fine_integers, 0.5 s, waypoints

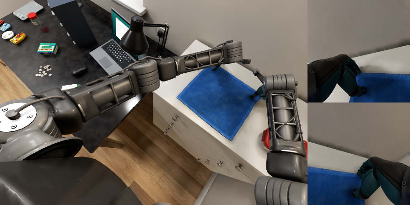R 765 -122 216, -1 0 -100, 92 -39 -1, 43, tips 16 19 124, 21 79 126, 4 75 125, -13 76 122. L 756 144 216, -1 -1 -100, -79 -61 1, 44, tips 16 -18 124, 21 -76 125, 4 -78 126, -13 -77 122. Base. Head 47 69. Camera 199 41 807, 25 26 -93, 73 -69 0
76475,-12233,21591,-26145,-17254,114,4293,1559,1883,12395,2112,7863,12555,383,7490,12508,-1252,7639,12176,75566,14373,21567,28083,-13726,8,4402,1583,-1793,12419,2065,-7602,12521,395,-7787,12582,-1251,-7694,12189,0,0,0,8158,12017

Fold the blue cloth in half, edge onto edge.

76110,-12448,21191,-26067,-17161,297,3492,1557,2269,12382,2105,7318,12578,373,7182,12522,-1252,7139,12176,75349,14437,21165,28075,-13722,-22,3405,1469,-2285,12416,2065,-7102,12521,395,-7204,12520,-1251,-7094,12189,-1,0,2,8144,12009
